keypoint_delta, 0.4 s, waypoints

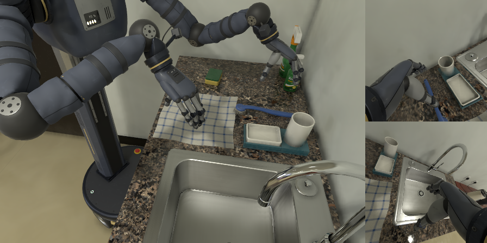R 2 450 503, 0 100 0, 80 0 -60, 96, tips 15 -12 123, 21 106 124, 4 106 125, -13 107 122, -28 104 102. L 328 476 692, -3 97 -23, -98 2 22, 95, tips 15 8 124, 22 -102 125, 4 -101 125, -13 -102 121, -28 -101 104. Base. Camera 1589, 0 70 72, 100 0 0

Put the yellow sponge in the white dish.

R500500500500500500500500499 L422511616502502531499505521t500501500r500501500l500500500 B500500500
